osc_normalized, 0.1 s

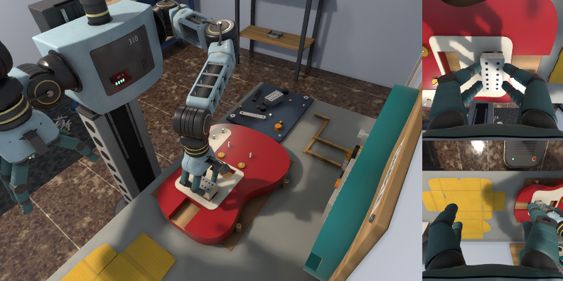R 354 -361 321, 0 0 -100, 0 100 0, 112, tips 19 -66 131, 19 66 131, -19 66 131, -19 -66 131. L 458 -105 86, 0 0 -100, -2 -100 0, 32, tips 18 23 130, 19 -25 131, -19 -24 131, -19 24 131. Base. Camera 776 -415 684, -47 53 -71, 80 60 -7

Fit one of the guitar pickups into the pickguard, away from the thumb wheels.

[0.000, 0.000, 0.000, 0.000, 0.000, 0.000, -1.00, 0.000, 0.000, 0.000, 0.000, 0.000, 0.000, 0.000, 0.000, 0.000, 0.000, 0.000, 0.000, -0.001, -0.001, -0.009, 0.000, 0.000, 0.000, 0.70, 0.000, 0.000, 0.000, 0.000, 0.000, 0.000, 0.000, 0.000, 0.000, 0.000, 0.000, 0.000, 0.000, 0.000, 0.000]
